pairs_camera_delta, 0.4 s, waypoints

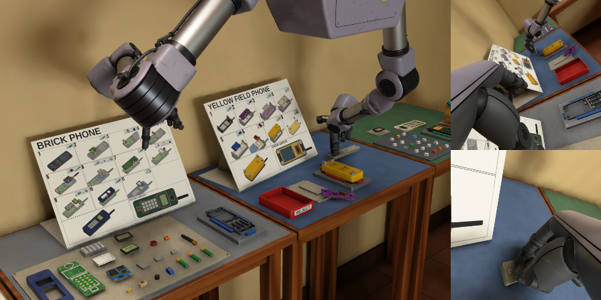R 395 2 2005, 3 93 36, 9 -37 93, 5, tips 15 36 124, 21 56 126, 5 57 125, -12 43 56, -28 40 51. L -163 -40 1423, 16 88 46, -64 45 -63, 96, tips 15 12 123, 26 -105 124, 5 -106 125, -16 -106 122, -40 -102 103. Base. Camera 767, -3 -93 -36

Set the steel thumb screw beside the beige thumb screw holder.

R: position x=+0 y=+0 z=+0 rotation rx=+0.0 ry=+0.0 rz=+0.0 grip=+3 thumb thumb_x=+0 thumb_y=-2 thumb_z=+0 index index_x=+0 index_y=+2 index_z=+0 middle middle_x=+0 middle_y=+1 middle_z=+0 ring ring_x=+0 ring_y=+0 ring_z=+0 little little_x=+0 little_y=-1 little_z=+0 | L: position x=+0 y=+0 z=+0 thumb thumb_x=+0 thumb_y=+0 thumb_z=+0 middle middle_x=+0 middle_y=+0 middle_z=+0
